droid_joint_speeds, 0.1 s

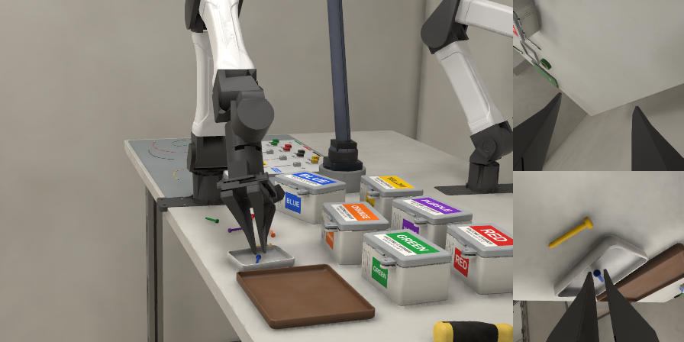R joints 2 -1 135 11 93 28, 403 -275 872, 59 -3 -81, 37 90 24, 12. L joints -38 -32 135 44 49 -3, 292 344 989, 73 -25 -63, -15 85 -51, 75. Camera 1541 -546 1283, -95 22 -24, 22 98 2

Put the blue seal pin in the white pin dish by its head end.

[0.00, 0.00, 0.00, 0.03, 0.00, 0.00, 0.39, 0.00, 0.00, 0.00, 0.00, 0.00, 0.00, 0.00]
